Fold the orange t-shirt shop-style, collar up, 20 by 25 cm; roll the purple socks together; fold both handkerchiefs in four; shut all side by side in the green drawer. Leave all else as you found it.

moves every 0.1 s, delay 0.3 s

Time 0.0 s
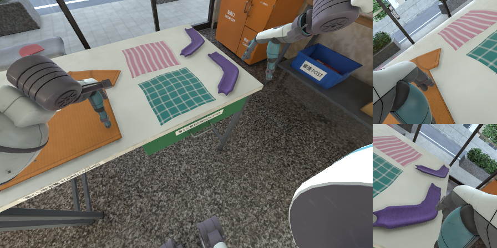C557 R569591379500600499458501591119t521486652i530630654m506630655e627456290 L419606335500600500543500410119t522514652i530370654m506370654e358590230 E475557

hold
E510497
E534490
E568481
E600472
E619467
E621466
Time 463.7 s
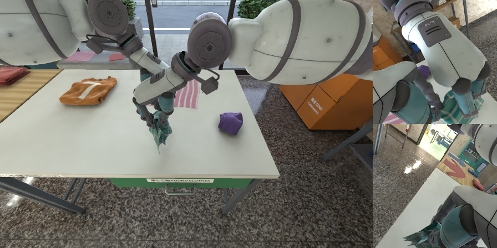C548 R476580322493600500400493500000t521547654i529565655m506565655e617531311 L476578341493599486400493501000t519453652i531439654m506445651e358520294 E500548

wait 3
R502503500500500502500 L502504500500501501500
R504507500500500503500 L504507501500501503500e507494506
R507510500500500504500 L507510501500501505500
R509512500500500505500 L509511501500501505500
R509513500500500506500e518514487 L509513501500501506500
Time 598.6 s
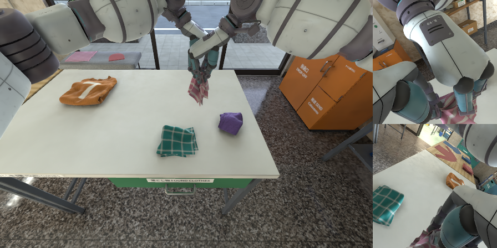C548 R511575375500600500400500500000t519547653i529563655m503561655e622535307 L512574395500599486400500500000t521451654i530436655m507438653e409529326 E500548

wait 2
R496500500 L496501500
R491500500 L491501500
R487501500500500501500 L487501501500500501500
R485502500 L484501501
R484502500 L483502500
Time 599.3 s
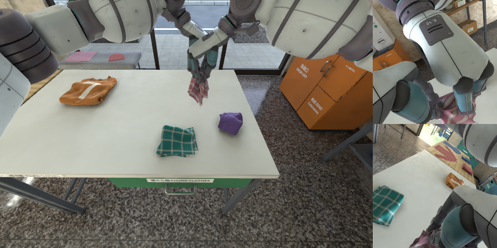C548 R510575375500600500400500500000t519547653i529563655m503561655e622535308 L510574395500599486400500500000t521451654i530436655m507438653e409529326 E500548

R482501500e491497506 L482502500
R482501499500500501500e491497506 L482502500500500501500
R482501499 L482501501
R482502500 L483502501e491496497
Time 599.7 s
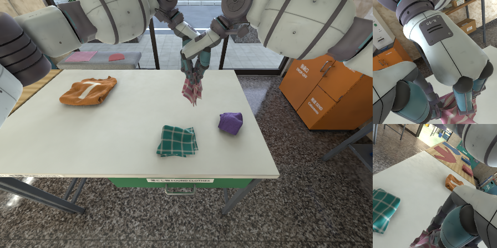C548 R504576375499600500400499500000t519547653i529563655m503561655e618536310 L504575395499599486400499500000t521451654i530436655m507438653e404530325 E500548

R482502500500500501500 L483502501500501501500e491496496
R482502500 L482502500
R483502500 L481502500500500501500
R483501500 L482502500
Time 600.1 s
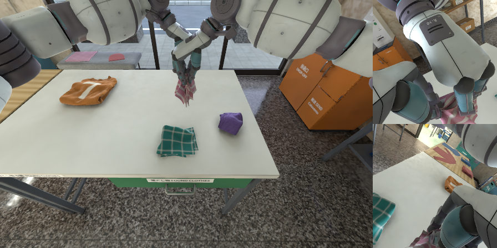C548 R496577375498600500400498500000t519547653i529563655m503561655e613536313 L496576395498599486400498500000t521451654i530436655m507438653e400530323 E500548

R482501499500500501500 L482502501500500501500
R482502499 L482502500
R482502500500500501500e490498505 L483502500
R482502500 L482502501500500501500
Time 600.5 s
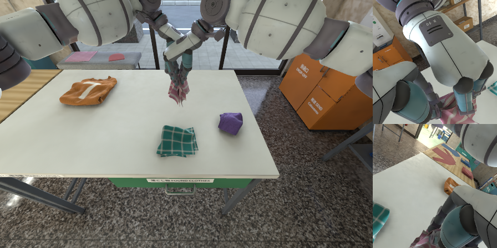C548 R488578375498600500400498500000t519547653i529563655m503561655e608536316 L488576395497599486400497500000t521451654i530436655m507438653e395530321 E500548

R483501500501500501500 L482502501
R483503500 L483503500500500501500e492499497
R484504500500501502500 L483504500500501502500e492497495
R487507500500501503500 L486506501500501503500e496497497
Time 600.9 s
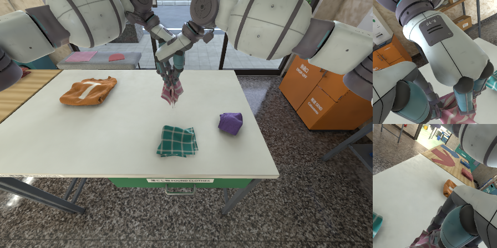C548 R480579375496600500400496500000t519547653i529563655m503561655e603536319 L480577396496599486400496500000t521451654i530436655m507438653e391531319 E500548

R491508500500500504500 L492509501500500503500
R501513499500500504500 L502514500500500504500
R510514500500500504500 L510513500500501505500
R515513500500500505500 L515512500500501505500
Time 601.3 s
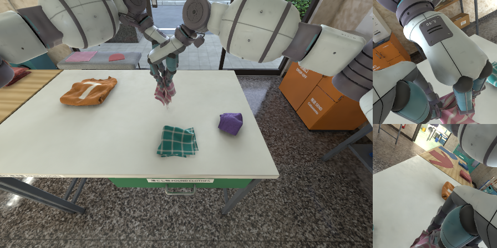C548 R474581375493600500400493500000t519547653i529563655m503561655e600538321 L474580396493599486400494501000t521451654i530436655m507438653e388531317 E500548

R516513500500500505500 L515512500500501505500i498525488
R514512500500500505500 L514513500500501505500
R513513499500500505500 L513513500501501505500i498526488
R514513500500500505500e517514489 L514513500501501506500
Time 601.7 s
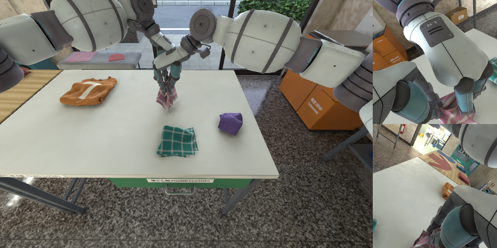C548 R477587375487599500401487500000t519547653i529563655m503561655e603544319 L478585396487598486401487502000t521451654i530436655m506438653e391532319 E500548

R515513500500500506500e517514489 L515512500500501506500e517496506
R516513500500500506500 L515512500500501506500e518496507
R515512500500500506500 L514511501501500506500e517496506
R514512500500500506500 L514512500501501506500
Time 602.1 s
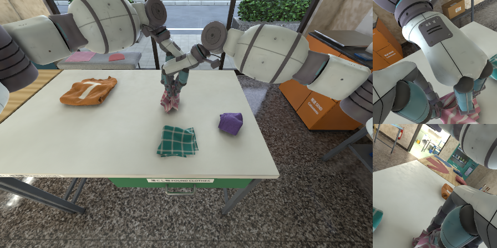C548 R483592375479598500402479500000t519547653i529563655m503561655e610551315 L483590395479597486402479503000t521450654i530435656m506438653e398532322 E500548

R514513500500500506500 L514512500500501505500
R515514500500500505500 L514513500500501505500
R515513500500500505500 L515512501501501505500
R515511500500500505500 L516511500501501505500
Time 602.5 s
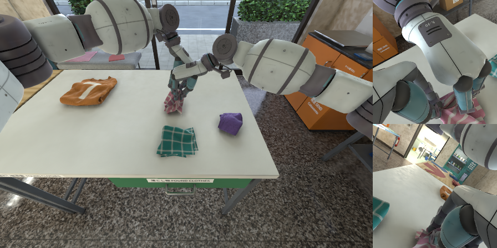C548 R489597375470596500404470500000t519546653i529563655m503561655e616558310 L489596396470595487404471504000t521450654i530435656m506438653e405531325 E500548

R515511499500500505500 L515511500500501505500
R516510500500500504500 L515510500500501504500
R517510500500500503500 L516510500500500504500e518499503
R516509500500500503500e510507490 L516509500501500503500e519498504
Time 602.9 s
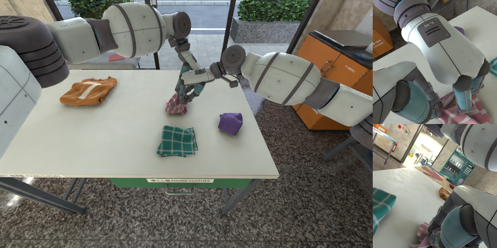C548 R495602375463593500407463500000t519546653i529563655m503561655e621565304 L495601396463592487407464505000t521450654i530435656m506438654e414532328 E500548

R516509499500500503500e510506489 L517508500501501503500
R517507500500500503500e509507489 L516508500500501503500
R517509500500500503500e508509489 L517509500500501503500
R516508500500500503500e508507490 L515508501501500503500
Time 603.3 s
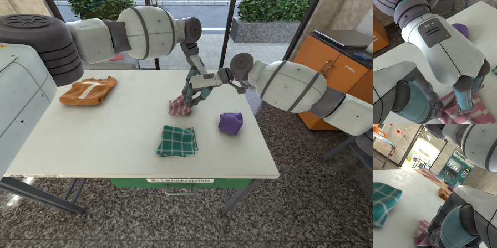C548 R502606375458591500409458500000t519546653i529563655m503561655e625570299 L502604395459590488409459506000t521450654i530435656m506438654e422532329 E500548

R514507500 L513507500501500502500
R510506500500500502500 L510506499500500502500
R507504500 L507504500
L504503500500501501500
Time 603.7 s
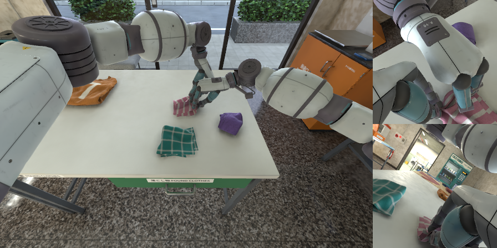C548 R508609375454589500411454500000t519546653i529563655m503561655e628573295 L509608396455588488411455506000t521450654i530435656m506438654e431533331 E500548

R502501500
L500500500
hold
hold
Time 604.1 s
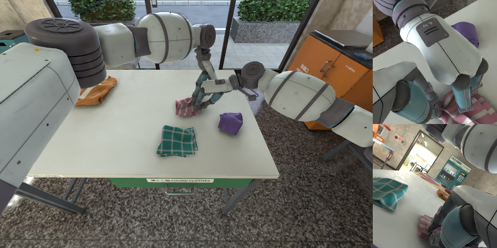C548 R511611375453588500412453500000t519546653i529563655m503561655e630575293 L511609395453587488412453507000t521450654i530435656m506438654e435534331 E500548

hold
R501500500t506531487i500480491m503491495 L501500501t504468486i498524490m500507496
R502500500t504516493i500494496m502501497 L502500500t503485493i499510495m500497498
R503500500t503496499i501512500m502514500 L502501500t501507498i499490500m500486500
R503500500t503488500i502518500m501515499 L502501500t500516500i498488499
R502500500t503484501i501520500m502517500 L502500500t502517500i500480499m500484502
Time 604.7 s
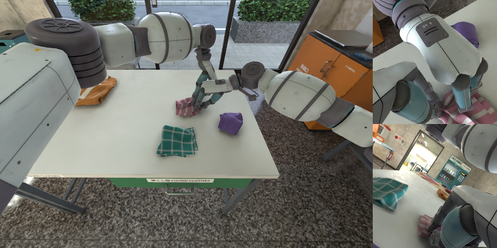C548 R511611375453588500412453500000t519546653i529563655m503561655e630575293 L511609396453587488412453507000t521450654i531435656m506438654e435534331 E500548

R502500500t501489501i501512500 L503500500t500512500i500486499
R504500500t500496501i500503500m501506501 L504500500t500504500i500493500
R507499500 L507500500
R509499500t500501500 L509499500t500499500i500501500
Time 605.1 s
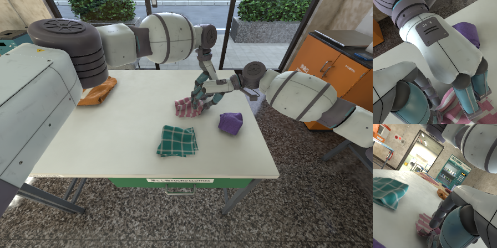C548 R512611375453588500412453500020t521538653i530579654m505576654e630575292 L512609395453587488412453507018t521463653i529425655m506423654e436534331 E500548

R511499500m500499500 L511499500t500499500
R511499500 L512499500
R511498500 L512498500
R510495499500500499500 L510494501500499499500
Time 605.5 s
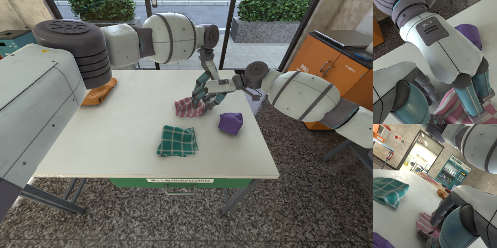C548 R515611375453588500412453500028t521534654i530582654m506583654e632575291 L515609395453587488412453507028t521467653i529418654m506418654e439535331 E500548

R508492499500500498500e506490499 L506490503500499497500e503494500
R504488499500500498500e505486501 L501488504500500497500
R500487499500500497500e502488503 L498487503500500497500
R498487499500500497500 L497488503500500497500
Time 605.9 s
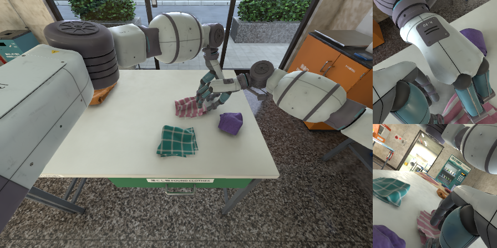C548 R520610375454589500411454500027t522534653i530582654m506582654e633574289 L520608396453588488412454507028t521466653i530418654m506418654e443535332 E500548

R498488499500500497500 L496488504500499497500
R499488499500500497500 L497488504500499497500
R499487499499500497500 L497488503500500497500
R499487499500500497500 L497488503500500497500
